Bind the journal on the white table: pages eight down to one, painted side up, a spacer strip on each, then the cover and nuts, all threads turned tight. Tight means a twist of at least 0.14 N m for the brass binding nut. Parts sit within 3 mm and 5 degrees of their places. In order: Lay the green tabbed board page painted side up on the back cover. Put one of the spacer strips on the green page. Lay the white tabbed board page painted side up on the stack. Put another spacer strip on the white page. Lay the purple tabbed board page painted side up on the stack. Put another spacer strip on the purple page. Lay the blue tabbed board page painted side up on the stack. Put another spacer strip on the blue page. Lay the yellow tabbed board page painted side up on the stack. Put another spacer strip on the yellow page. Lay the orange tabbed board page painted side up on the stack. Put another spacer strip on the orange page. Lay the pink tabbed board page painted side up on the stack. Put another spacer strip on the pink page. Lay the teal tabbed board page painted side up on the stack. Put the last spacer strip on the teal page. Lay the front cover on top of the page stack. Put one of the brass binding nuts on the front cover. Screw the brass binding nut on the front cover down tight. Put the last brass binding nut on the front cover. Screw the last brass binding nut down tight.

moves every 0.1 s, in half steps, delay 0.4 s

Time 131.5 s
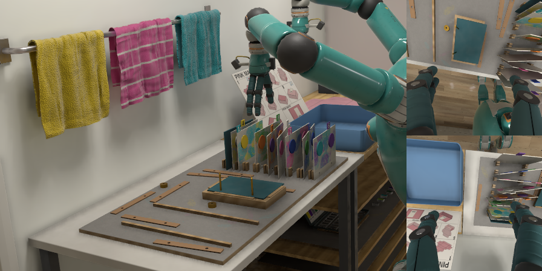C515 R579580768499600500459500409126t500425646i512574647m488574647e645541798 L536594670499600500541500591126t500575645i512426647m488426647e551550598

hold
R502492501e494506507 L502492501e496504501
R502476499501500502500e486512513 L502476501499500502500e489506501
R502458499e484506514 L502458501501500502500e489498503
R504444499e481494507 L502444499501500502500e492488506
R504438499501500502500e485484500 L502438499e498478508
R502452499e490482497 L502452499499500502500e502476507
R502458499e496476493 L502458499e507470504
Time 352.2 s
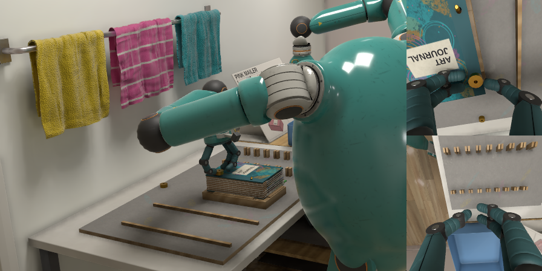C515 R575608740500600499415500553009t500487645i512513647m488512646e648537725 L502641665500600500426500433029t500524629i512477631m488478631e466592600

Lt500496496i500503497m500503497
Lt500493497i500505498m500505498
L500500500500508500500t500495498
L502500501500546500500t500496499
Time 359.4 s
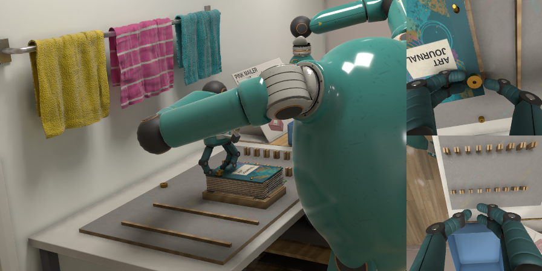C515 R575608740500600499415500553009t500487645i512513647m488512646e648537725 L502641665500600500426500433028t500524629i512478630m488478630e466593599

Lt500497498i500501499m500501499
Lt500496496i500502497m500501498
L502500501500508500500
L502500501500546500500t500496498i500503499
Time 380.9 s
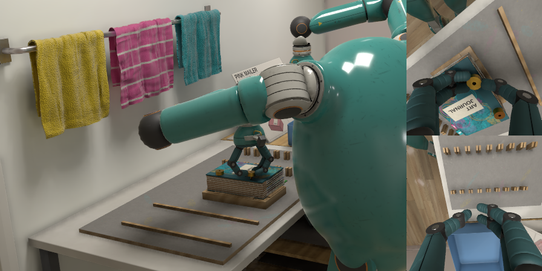C515 R575608740500600499415500553009t500487645i512513647m488512646e648537725 L524640651500600500407500463015t500518629i512486630m488486631e467591603

hold
hold
L500502500
hold
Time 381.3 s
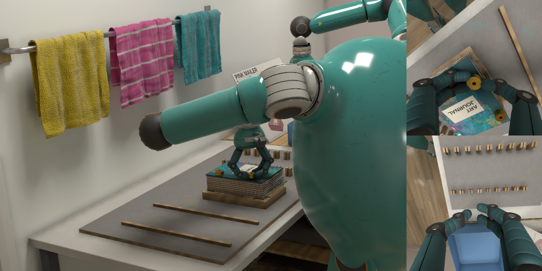C515 R575608740500600499415500553009t500487645i512513647m488512646e648537725 L524641651500600500407500463015t500518629i512486630m488486631e467592603

L500502500500506500500
L500502500500538500500
L498504499500572500500
L498504499500588500500
L498502499500592500500
L498502499500592500500
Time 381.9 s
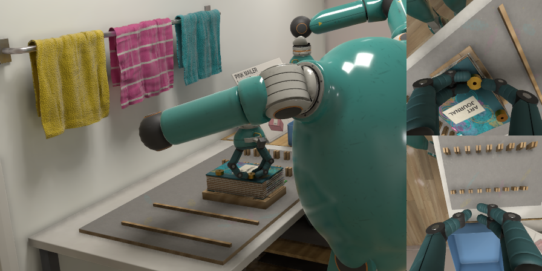C515 R575608740500600499415500553009t500487645i512513647m488512646e648537725 L524641651500600500404500474015t500519629i512486630m488486630e467591603

L498502499500590500500
L498500499500592500500
L498500499500592500500
L498502499500592500500
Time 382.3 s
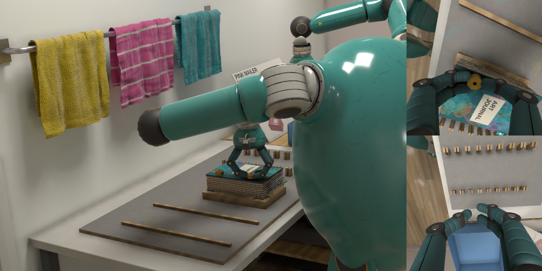C515 R575608740500600499415500553009t500487645i512513647m488512646e648537725 L524641651500600500408500539015t500519629i512486630m488486630e466588603

L498502499501592498500
L498502499501592498500
L500500500500592500500
L500500500500592500500
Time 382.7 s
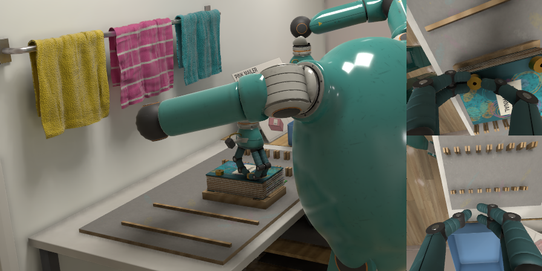C515 R575608740500600499415500553009t500487645i512513647m488512646e648537725 L524641651500600500453500588015t500519629i512486630m488486630e466585604

L500502500501592498500
L500502500501590498500
L500500500501592498500
L500502500501592498500
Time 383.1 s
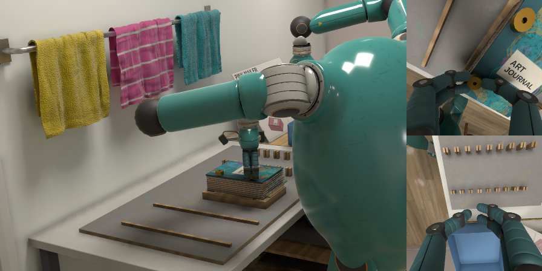C515 R575608740500600499415500553009t500487645i512513647m488512646e648537725 L524641651500600499511501599015t500519629i512486630m488486630e465583604

L500502500501590498500
L500502500501590498500
L500502500501592498500
L500502500501592498500
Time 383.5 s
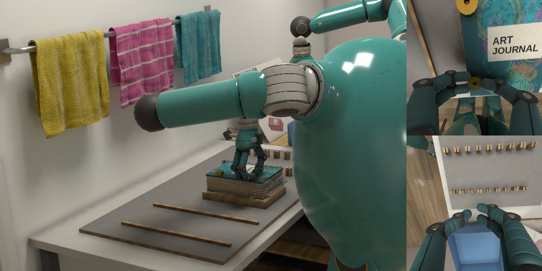C515 R575608740500600499415500553009t500487645i512513647m488512646e648537725 L524641651500600500577500564015t500519629i512486630m488486630e465580605

L500500500501592498500
L501502498501592498500
L501502498501592498500
L501502498501592498500
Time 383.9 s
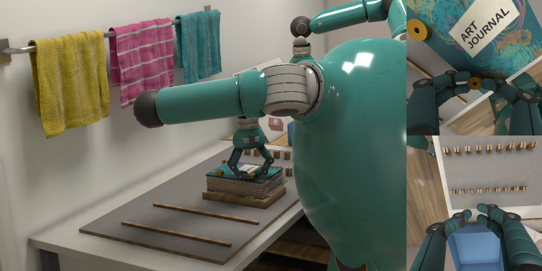C515 R575608740500600499415500553009t500487645i512513647m488512646e648537725 L524641651500600500600500502015t500519629i512486630m488486630e465578606

L501500498498592499500
L501502498498592499500
L501502498499592498500
L501502498501592498500
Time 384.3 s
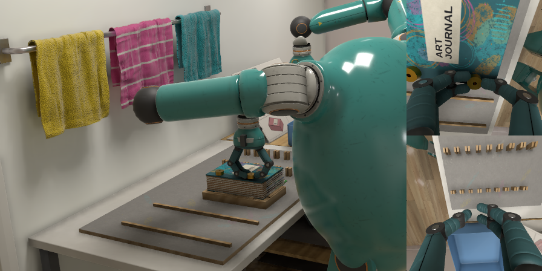C515 R575608740500600499415500553009t500487645i512513647m488512646e648537725 L524641651500600500584500445015t500519629i512486630m488486630e465576606

L499502498501592498500
L499502498499592498500
L499502498498592499500
L499502498498592499500
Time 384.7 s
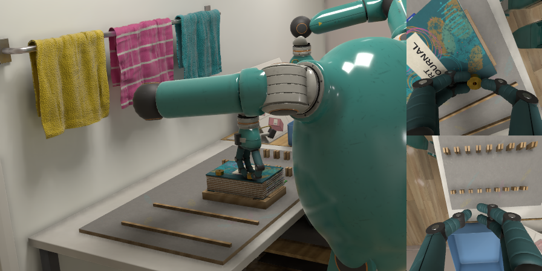C515 R575608740500600499415500553009t500487645i512513647m488512646e648537725 L524641651500600500530500405015t500519629i512486630m488486630e465574607

L499502498498592499500
L499502498501570498500
L499502498500536500500
hold
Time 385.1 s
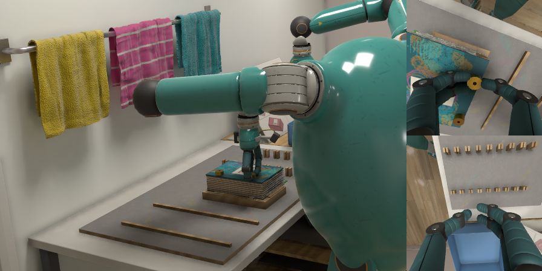C515 R575608740500600499415500553009t500487645i512513647m488512646e648537725 L524641651500600500456500410016t500519629i512486630m488486630e465572607

hold
L499498498
L499496498
hold
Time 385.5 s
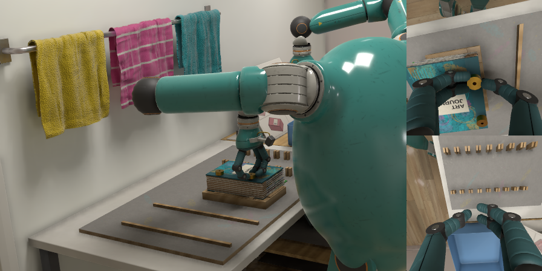C515 R575608740500600499415500553009t500487645i512513647m488512646e648537725 L524641651500600500429500430016t500519629i512486630m488486630e464571607

hold
L498496499500488500500t500497498i500503499m500504498
L500494500500470500500t500501500i500501500m500501500
L500494500499434502500t500502500i500499500m500499500
L499496502499400502500t500503500i500497499m500497499
L499498502499384502500t500504500i500496499m500496499
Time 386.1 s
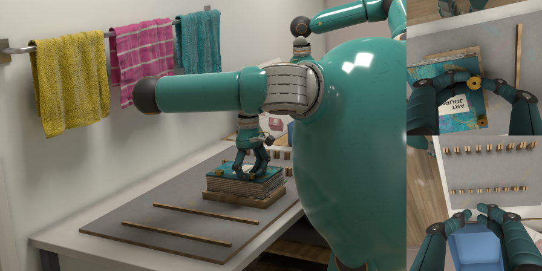C515 R575608740500600499415500553009t500487645i512513647m488512646e648537725 L524641651500600500430500429016t500518629i512486631m488485631e465571607

L500500500499382502500t500505500i500493500m500493500e499510498
L500500500501380502500t500503500m500495500
L500500500501380502500t500501500
L500500500500380500500
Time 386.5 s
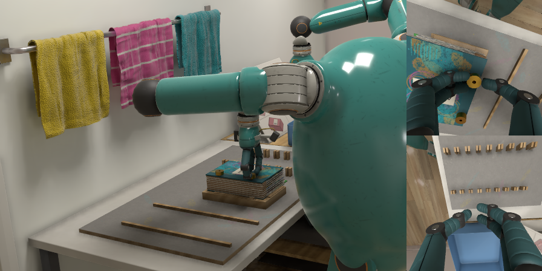C515 R575608740500600499415500553009t500487645i512513647m488512646e648537725 L524640651500600499478499403020t500521629i512484631m488483631e465572607

L500500500500380500500
L500502500499380502500
L502502501499382502500e502510501
L500500500499382502500
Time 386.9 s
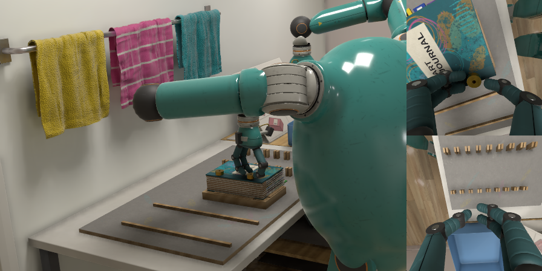C515 R575608740500600499415500553009t500487645i512513647m488512646e648537725 L524640651500600500561500421029t500524629i512478631m488478631e465575606

L500498500499380502500
L500500500499380502500
L500500500501382502500
L500500500501382502500
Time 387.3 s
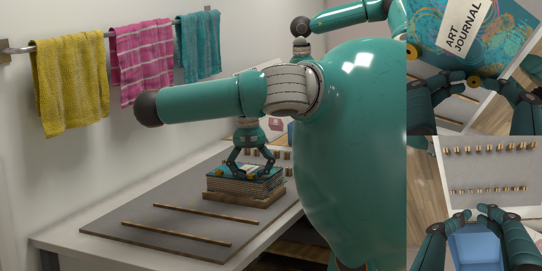C515 R575608740500600499415500553009t500487645i512513647m488512646e648537725 L524640651500600500600500497029t500524629i512478631m488478631e465578606

L502500501499382502500
L502500501499380502500
L500502500499380502500
L500500500499382502500e502514499
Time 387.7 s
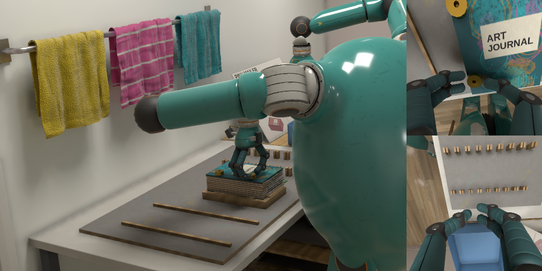C515 R575608740500600499415500553009t500487645i512513647m488512646e648537725 L524640651500600500557500582029t500524629i512478631m488478631e465582605

L500500500499382502500
L500500500499380502500
L500502500499380502500
L499500502501380502500
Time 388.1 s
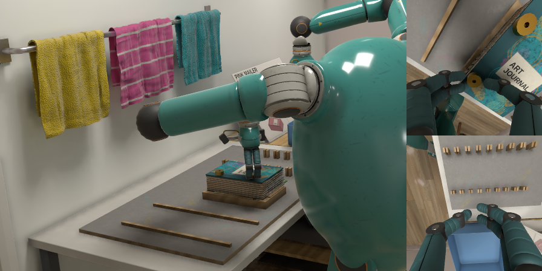C515 R575608740500600499415500553009t500487645i512513647m488512646e648537725 L524640651500600500472500596029t500524629i512478631m488478631e466587604

L500500500501380502500
L502500501500382500500
L502500501500390500500
L500500500499430502500e502508501
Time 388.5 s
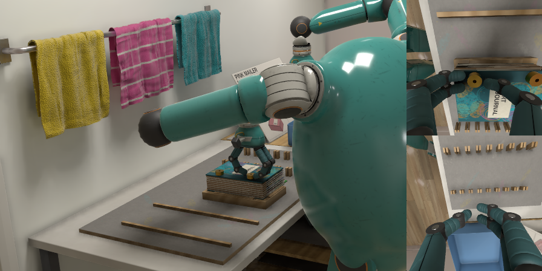C515 R575608740500600499415500553009t500487645i512513647m488512646e648537725 L524640651500600500408500538029t500524629i512478631m488478631e467591604

hold
L500500500500496500500
hold
Lt500494500i500504500m500504500
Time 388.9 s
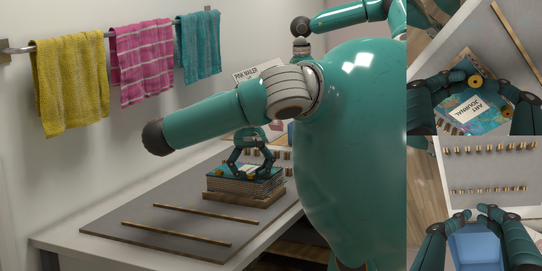C515 R575608740500600499415500553009t500487645i512513647m488512646e648537725 L524640651500600500405500469029t500524629i512478631m488478631e468595603

L498500499t500493500i500511500m500511500
L497498497
Lt500501500i500505500m500505500
L500500500t500501499m500500499
Lt500498498i500502498m500502498
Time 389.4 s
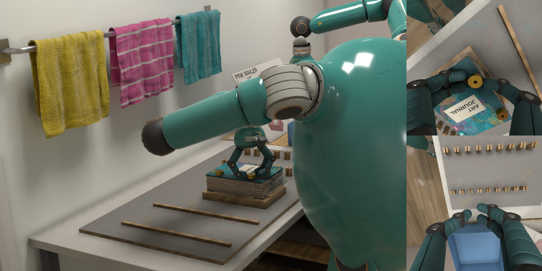C515 R575608740500600499415500553009t500487645i512513647m488512646e648537725 L524640651500600500406500465022t500520630i512481631m488481631e468595603

L498500499500508500500t500494497i500505497m500504497
L498500499500546500500i500505497m500505498
L498500499500588500500
L498500499501608498500i500506496m500506497
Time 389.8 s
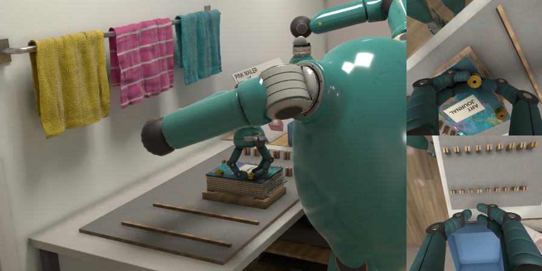C515 R575608740500600499415500553009t500487645i512513647m488512646e648537725 L524640651500600500406500465017t500520629i512486631m488485631e468595603

L498502499501610498500t500495498
L498502499500612500500i500507496
L498500499500612500500
L498502499501614498500
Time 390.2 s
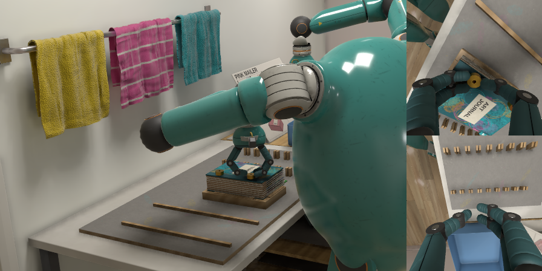C515 R575608740500600499415500553009t500487645i512513647m488512646e648537725 L524640651500600500400500508016t500518629i512485631m488486631e467593603

L499502498501612498500
L499502498500612500500e495474505
L498502499498612499500
L498502499498612499500
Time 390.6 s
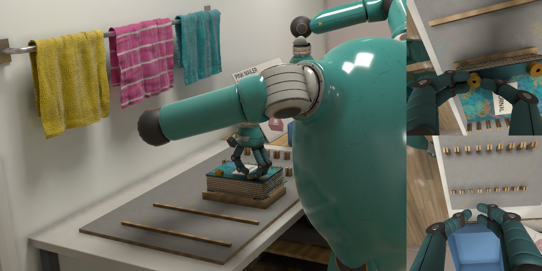C515 R575608740500600499415500553009t500487645i512513647m488512646e648537725 L524640651500600500447500585016t500518628i512485631m488486631e466588603

L499502498501612498500
L499502498501614498500
L499502498500612500500
L499502498498612499500
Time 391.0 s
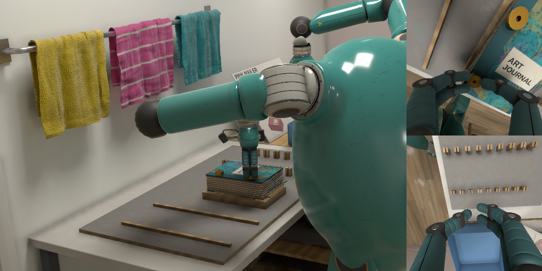C515 R575608740500600499415500553009t500487645i512513647m488512646e648538725 L524640651500600500527500596016t500519628i512486631m488486630e465583604

L499502498498612499500
L499502498501614498500
L499502498501612498500e498480501
L499502498500612500500
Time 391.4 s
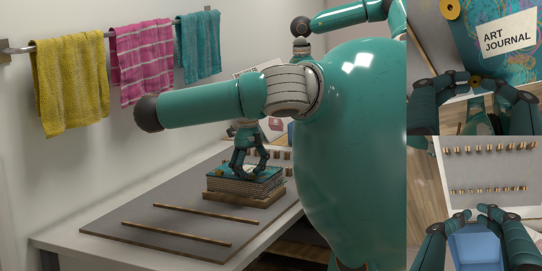C515 R575608740500600499415500553009t500487645i512513647m488512646e648538725 L524640651500600501589500545016t500519629i512486631m488486630e464580605

L499502498500614500500
L499502498498614499500
L499502496498612499500
L501502496501612498500
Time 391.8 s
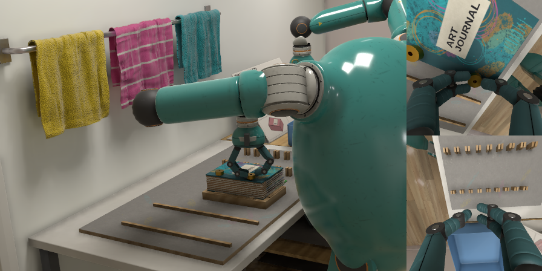C515 R575608740500600499415500553009t500487645i512513647m488512646e648538725 L524640651500600501596500474016t500519629i512486631m488487630e464577605

L501502496501612498500
L499502496498612499500e501482502
L499502496498612499500
L501502496501614498500
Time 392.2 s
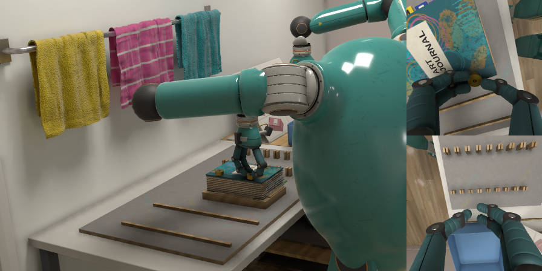C515 R575608740500600499415500553009t500487645i512513647m488512646e648538725 L524640651500600500535500406015t500519629i512485631m488487630e464574606

L501502496501606498500i500509495
L501502496498568499500
hold
L500502494500504500500
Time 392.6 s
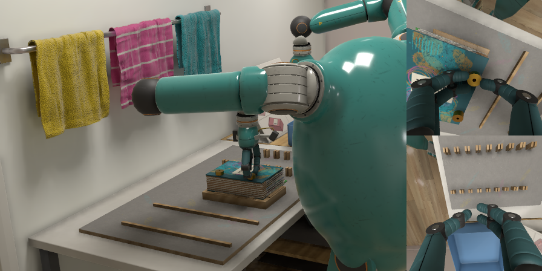C515 R575608740500600499415500553009t500487645i512513647m488512646e648537725 L523640651500600500464500407015t500518628i512484631m488487630e464571606

hold
hold
L501502496498488499500t500497499i500507497m500503499
L502502499500470500500t500499500i500503499m500501500
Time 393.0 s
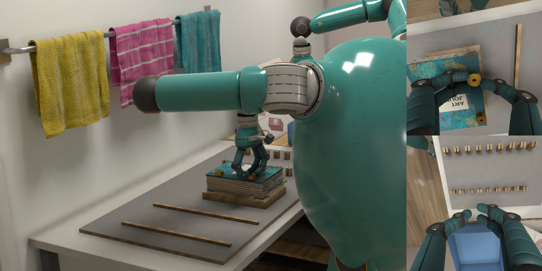C515 R575608740500600499415500553009t500487645i512513647m488512646e648537725 L524640652500600500430500428015t500517628i512484631m488487630e464570607

L502502499500434500500t500501500i500499500m500499500
L502502499500400500500t500502500i500497500m500497500
L502502499499382502500t500504500i500496500m500496500e499510502
L502502501499380502500t500505500i500495500m500496500
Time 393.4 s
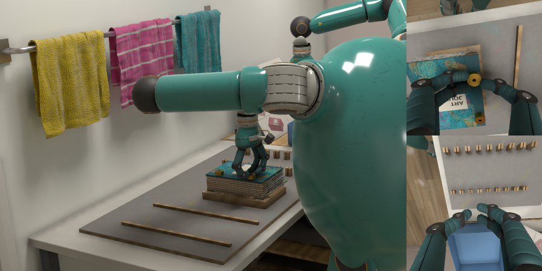C515 R575608740500600499415500553009t500487645i512513647m488512646e648537725 L524640652500600500434500425015t500518628i512484631m488487630e464570607

L502500501499380502500t500505500i500495499m500493500
L500500500500380500500t500502501i500497500
L500500500501382502500
L500500500499380502500
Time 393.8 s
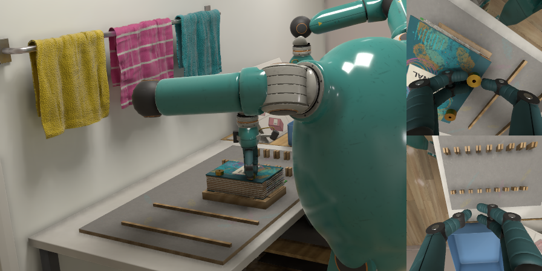C515 R575608740500600499415500553009t500487645i512513647m488512646e648537725 L524640651500600500501500400020t500520629i512481631m488484630e464572606

L500500500500380500500
L500500500500382500500e501510496
L500500500499382502500
L500500500499380502500
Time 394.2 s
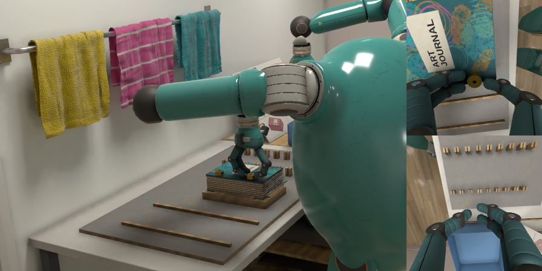C515 R575608740500600500415500553009t500487645i512513647m488512646e648537725 L524640651500600500578500437028t500523629i512478631m488478630e464576606

L500502500499380502500
L502500501499382502500
L502500501499382502500
L500500500499380502500
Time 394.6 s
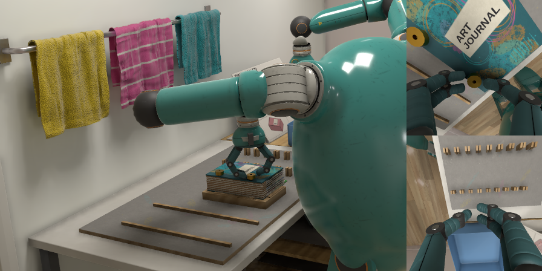C515 R575608740500600499415500553009t500487645i512513647m488512646e648537725 L524640651500600500595500532028t500523630i512478631m488478630e465579605

L500500500499380502500
L500500500501382502500
L500500500501380502500e502514499
L502500501500380500500
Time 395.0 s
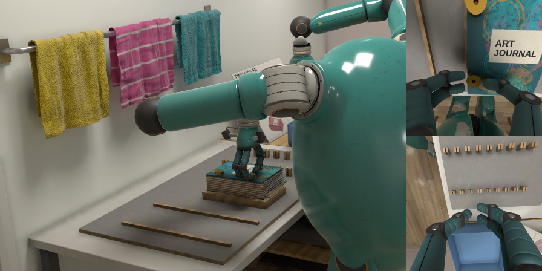C515 R575608740500600499415500553009t500487645i512513647m488512646e648537725 L524640651500600500546500589028t500523630i512478631m488478630e465583605

L501500502500382500500
L500502500499382502500
L500500500499382502500
L500500500500380500500
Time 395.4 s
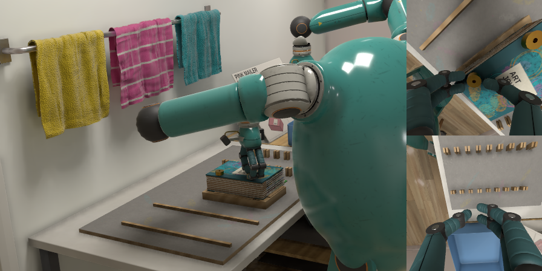C515 R575608740500600499415500553009t500487645i512513647m488512646e648537725 L524640651500600500460500592028t500523630i512478631m488478630e466587604

L500500500500380500500
L500500500499388502500
L500500500499430502500
L500500500500474500500
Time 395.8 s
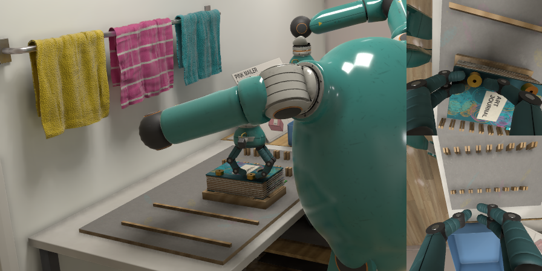C515 R575608740500600499415500553009t500487645i512513647m488512646e648537725 L524640651500600500404500528028t500523630i512478631m488478630e467591604

L500500500
hold
Lt500494500i500505500m500504501
L499502498t500493500i500511500m500511501
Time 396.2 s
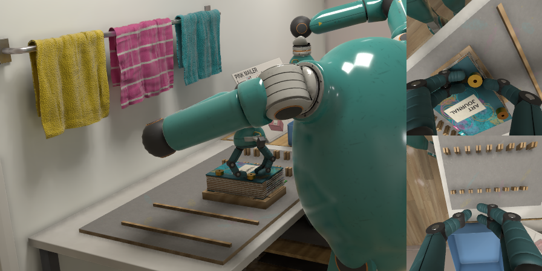C515 R575608740500600499415500553009t500487645i512513647m488512646e648537725 L524640651500600500407500464028t500523630i512478631m488478630e468596603

hold
Lt500501500i500506500m500505500
Lt500501499i500501498m500500499
Lt500498498i500503497m500501498
L498500499500508500500t500494496i500505496m500504496
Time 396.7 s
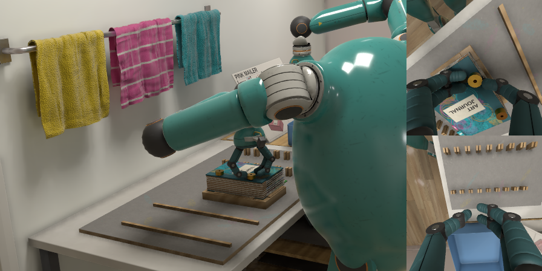C515 R575608740500600499415500553009t500487645i512513647m488512646e648537725 L524641651500600500407500464018t500519630i512483631m488483631e468596602

L498500499500546500500t500495498i500504498m500503498e494482500
L499500498500588500500t500495498i500506498m500504498
L499500498500608500500m500505499
L499500498501612498500m500505498
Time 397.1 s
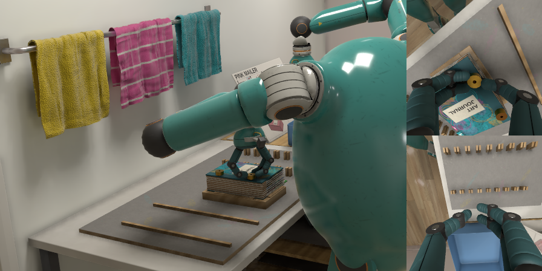C515 R575608740500600499415500553009t500487645i512513647m488512646e648538725 L524641651500600500406500466016t500519629i512485631m488486630e468596603

L498502499501612498500t500494498i500506497m500506498
L498502499500612500500i500507497m500507497
L498502499500614500500
L498502499498614499500
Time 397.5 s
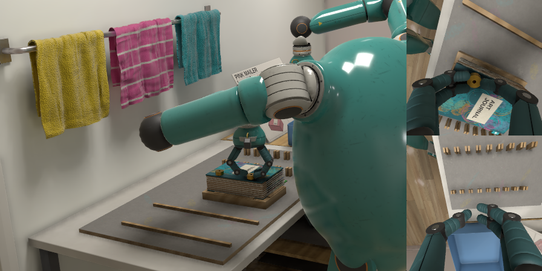C515 R575608740500600499415500553009t500487645i512513647m488512646e648537725 L524640651500600500407500537015t500518629i512486631m488486630e467591603

L498502499498612499500
L498502499500612500500e495476503
L498502499501614498500
L498502499501612498500
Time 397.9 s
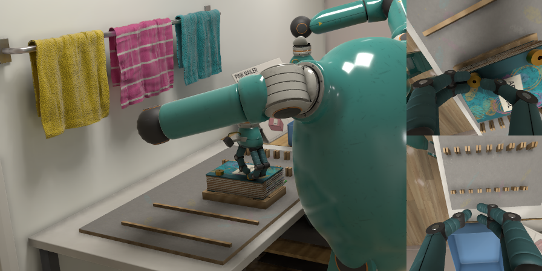C515 R575608740500600499415500553009t500487645i512513647m488512646e648537725 L524640651500600500466500594015t500518629i512486631m488486631e466587604

L498502499501612498500
L498502499500614500500
L498502499500614500500
L498502499498612499500
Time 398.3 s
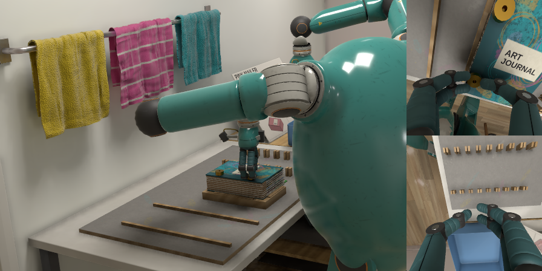C515 R575608740500600499415500553009t500487645i512513647m488512646e648537725 L524640651500600500537500593015t500518629i512486631m488486631e465583604

L499502498498612499500
L499502498501612498500e497480503
L499502498501612498500
L499502498500614500500
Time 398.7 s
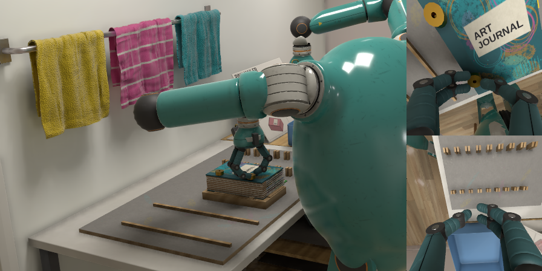C515 R575608740500600499415500553009t500487645i512513647m488512646e648537725 L524640651500600501594500535015t500518629i512486631m488487631e465580605

L499502498498612499500
L499502498498612499500
L499502498501614498500
L499502498501614498500
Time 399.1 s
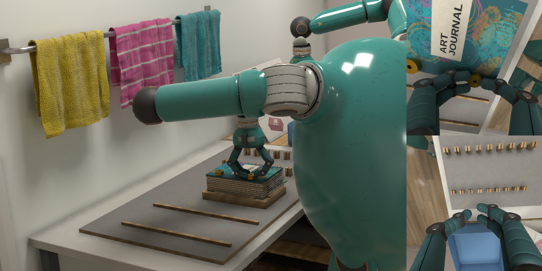C515 R575608740500600499415500553009t500487645i512513647m488512646e648538726 L524640651500600501589500454015t500518629i512486631m488487631e464576606

L499502496498612499500e500482500
L499502496498612499500
L499502498501614498500
L499504498501606498500
